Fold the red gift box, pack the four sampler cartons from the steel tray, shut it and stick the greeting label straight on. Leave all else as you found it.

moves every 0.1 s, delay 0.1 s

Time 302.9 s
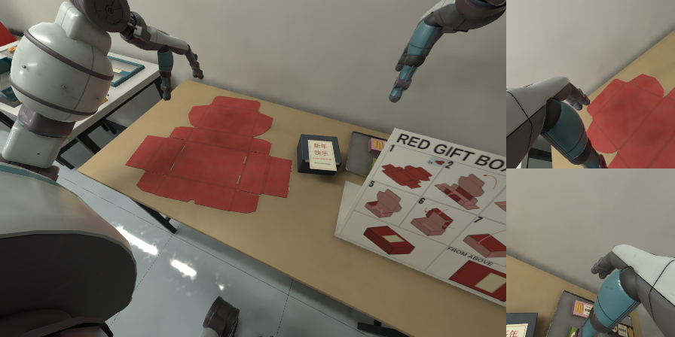C555 R582558353500600500554500584119t521486652i530630654m506630655e636538244 L443582392500600500446500416119t521513652i530370654m506370654e360595309

hold
Ri499500500m500498500
Ri497500500m500476498
Ri494500500m501446482
Ri493500499m502435454
Rm502454449
Rm502481465
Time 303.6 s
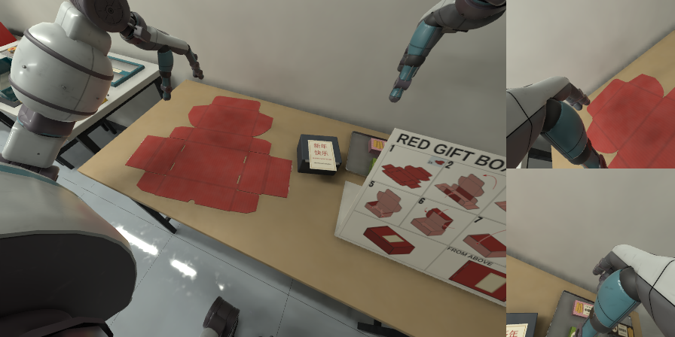C555 R582558353500600500554500584094t521486652i524628654m507573633e636538244 L443582392500600500446500416119t521513652i530370654m506370654e360595309

hold
Rm500498492
Rm500500494
Rm500500496 Li499500500m500502500
Li497500500m500524498
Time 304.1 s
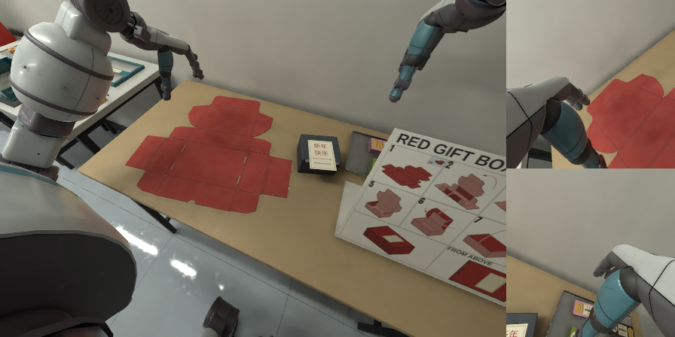C555 R582558353500600500554500584083t521486652i522626654m508554593e636538244 L443582392500600500446500416119t521513652i530370654m506370654e360595309

Li494500500m500554482
Li493500499m502565454
Lm503546449
Lm502519465
hold
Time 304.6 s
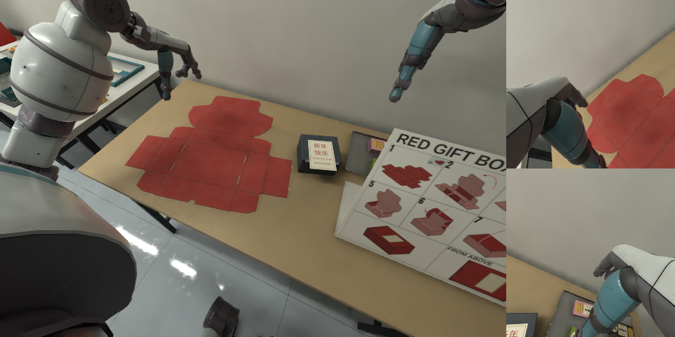C555 R582558353500600500554500584083t521486652i522626654m508554593e636538244 L443582392500600500446500416085t521514652i522374654m508443605e360595309

Lm500501492
hold
R500498500e499503501 L500498500
R500492500e496508504 L500493500e495488499
R500486500e494508505 L500486500e493479499
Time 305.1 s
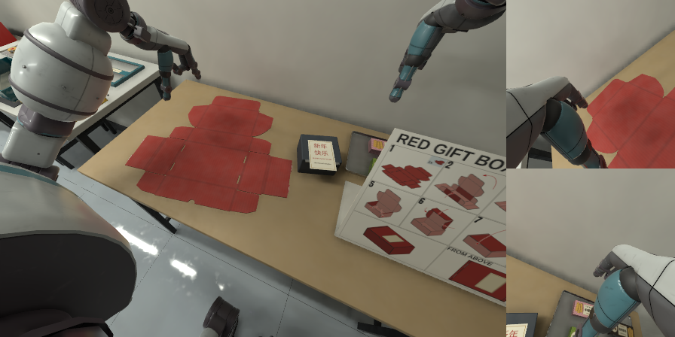C555 R582558353500600500554500584083t521486652i522626654m508554593e636540245 L443582392500600500446500416083t521514652i522374654m508446594e359593309

R500479500e492503505 L500479500e492472499
R500474499e491498506 L500474500e493469499
R499469500501500499500e490493506 L500469500501500499500e493466500
R500471500e491490505 L500471500e495469500
R500474500e492487503 L500474500e496472500
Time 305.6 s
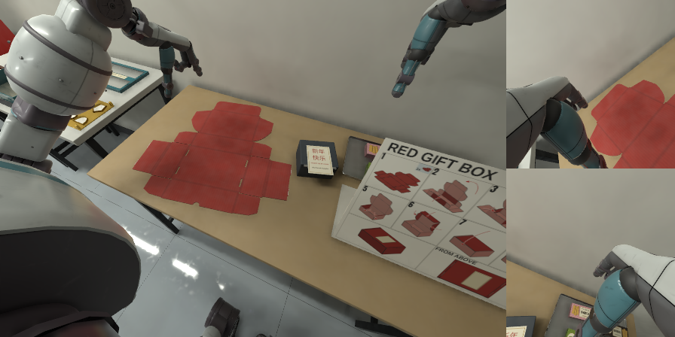C555 R583555356500600501554499584083t521486652i522626654m508554593e633549250 L444580395501600501446501416083t521514652i522374654m508446593e357588312

R500478500e493486501 L500478500e498475499
R500478500e493485500 L500478500e498475498
R500476499e493484500 L500475500e498473498
R499474499e492482500 L500474500501500500500e498472498
R499475500e492482499 L500476500e498473497
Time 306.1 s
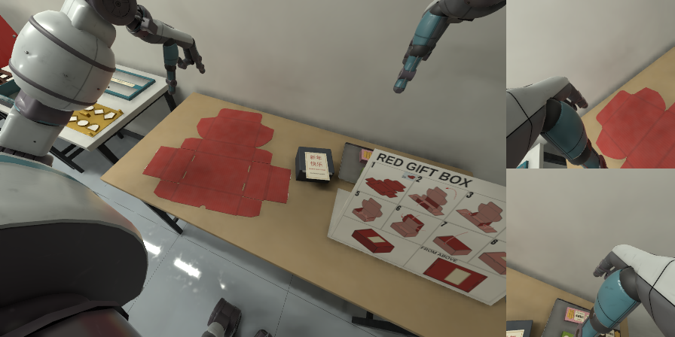C555 R585555359500600501554499584083t521486652i522626654m508554593e632554254 L446580398501600501446502416083t521514652i522374654m508446593e358587315

R500476500e492482498 L500477500e498473497
R500477500e491482497 L499477500e497472497
R500477500e490483497 L500477500e497472497
R500480500e489485496 L500479499e497473496
R500482500e488487495 L500481500e497473496
